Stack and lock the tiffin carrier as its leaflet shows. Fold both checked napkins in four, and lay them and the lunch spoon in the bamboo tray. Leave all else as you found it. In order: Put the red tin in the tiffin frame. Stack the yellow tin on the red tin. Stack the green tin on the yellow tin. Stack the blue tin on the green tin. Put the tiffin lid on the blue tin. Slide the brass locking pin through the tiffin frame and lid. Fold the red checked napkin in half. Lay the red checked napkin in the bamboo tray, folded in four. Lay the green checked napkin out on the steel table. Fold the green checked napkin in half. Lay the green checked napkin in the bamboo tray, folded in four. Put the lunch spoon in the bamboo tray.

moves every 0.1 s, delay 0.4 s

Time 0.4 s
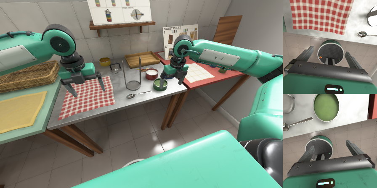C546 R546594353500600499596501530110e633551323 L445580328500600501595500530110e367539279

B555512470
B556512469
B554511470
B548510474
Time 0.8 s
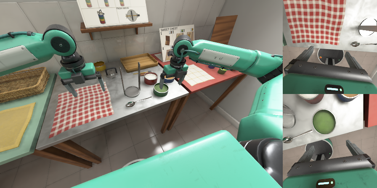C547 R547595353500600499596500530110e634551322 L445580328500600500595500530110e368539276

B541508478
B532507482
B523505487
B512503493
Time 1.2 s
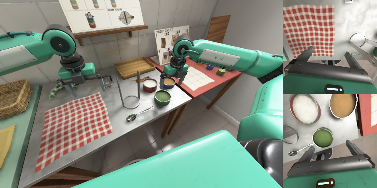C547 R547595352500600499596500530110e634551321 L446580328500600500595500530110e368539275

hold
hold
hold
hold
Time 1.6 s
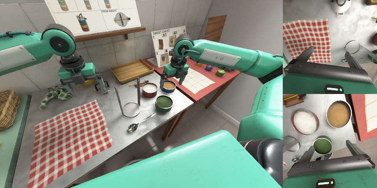C547 R547595352500600499596500530110e634551321 L446580327500600500595500530110e367539278

hold
R496499501500508500500 L493503507504502501500
R492498502500518500500 L485507516510504502500
R486498504500530500500 L475514528517506502500
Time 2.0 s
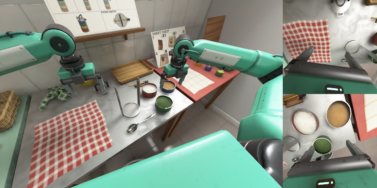C547 R547594353500600499596500530110e634551323 L445580328500600500595500530110e367539280

R482498507501540500500 L466519539522508503500
R480498508501545500500e482493515 L462520544524510504500e482518478
R479497509500547500500e481491515 L462519545525510504500
R479497508500547500500e481494515 L463518545526510504500
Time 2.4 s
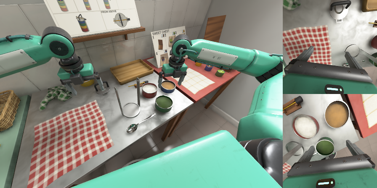C547 R545595353500600499599500517110e632551324 L442582331499600507596499527110e365540278

R480498508501547500500e481495514 L465517544524509504500
R480499508501547500500e481494513 L469515540519507503500
R480498509500547501500e481494512 L474513536513505502500
R480498509500548501500e480495512 L477512533507503501500
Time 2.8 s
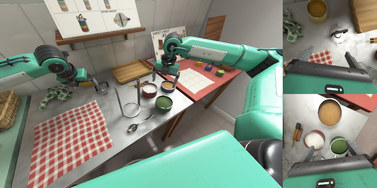C547 R536594358500600499583500445110e625548330 L425591353497589545599497511110e357548269

R482500508500545500500e481495511 L481510530503501500500
R485507506501536500500 L484509528502500500500
R490514504501525500500 L484508527
R495518501500514500500 L484508526
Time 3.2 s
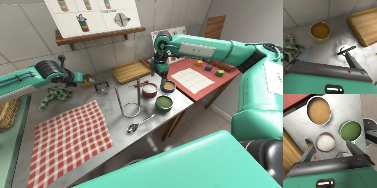C547 R527593362500600499526499403110e617546336 L412598371499576565600500501110e353557263

R498517500500506500500 L485508525
R500510499 L487507523
L490505517
L494502509
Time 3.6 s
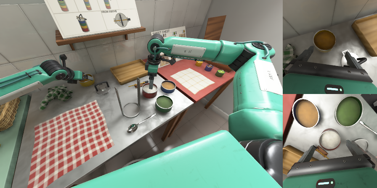C547 R521598365501600500477500403110e611545340 L405603384500575567600500500110e356560267

hold
R500499499
hold
hold
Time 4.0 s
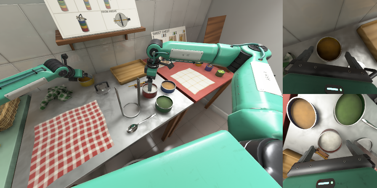C547 R521602365501600500474500403110e610547340 L399606393500575567600500500110e359563272

hold
L501498498
R501498498
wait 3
R495505501500500501500 L500496505
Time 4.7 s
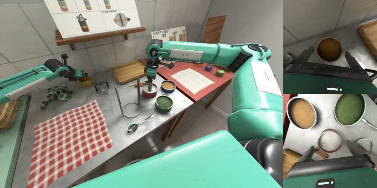C547 R521602365501600500475500403110e610547340 L399606393500574567600500500110e359563272

R491512503 L499494510498500500500
R494518502 L499501508489500500500e514490521
R498522501 L500508504481500500500
R501521499 L501511501477500500500
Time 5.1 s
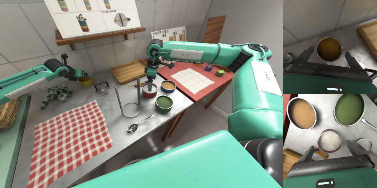C547 R521602365501600500475500403110e610547340 L399606393500574567600500500110e359563272

R501517499 L501513500475499500500
R500510499 L500514499474499500500
R500503499501500500480 L500513499474500500500
L500511499477500500500
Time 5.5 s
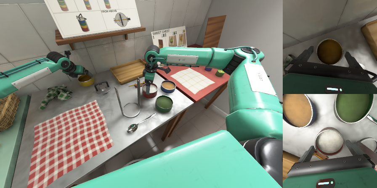C547 R518610366500600499475499403110e608551342 L399607397500586551600500500110e364559279

L501508498481500500500
L501505498489500500500
L500502498497500501480
hold
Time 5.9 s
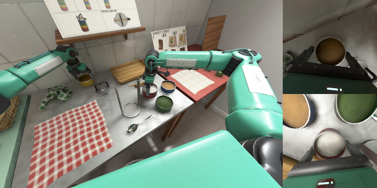C547 R518614366500600500474500403102e608553342 L399614397500599514600500501110e380558295

L499499498
hold
hold
hold
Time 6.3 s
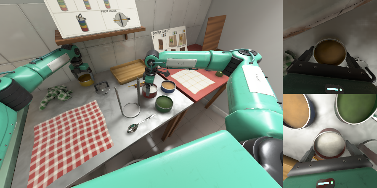C547 R518614365500600500474500403103e608553341 L399616396500600500600500501103e391559303

hold
hold
hold
L499499498
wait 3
R500488499e499492500
R500476499500499500500
R498460497500497500500
R496448495500495500500
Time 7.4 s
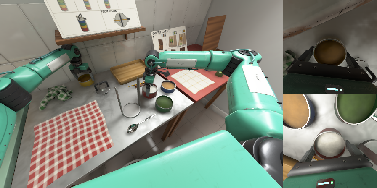C547 R518614365500600500474500403103e608553342 L399616396500600500600500501104e391559303

R494441493500491500500
R492441490500488500500
R492441489500486500500e488474500
R492440489500486500500e487472499
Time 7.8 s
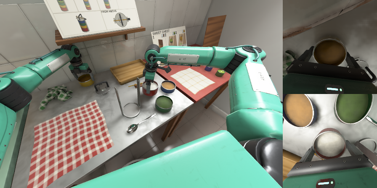C547 R518605365500600500477500403103e608548341 L399616396500600500600500501104e391559303

R490442488500486500500e484475500
R488447485500486500500e484475499
R482458479500485500500e481469497
R477471472501485500500e478473498
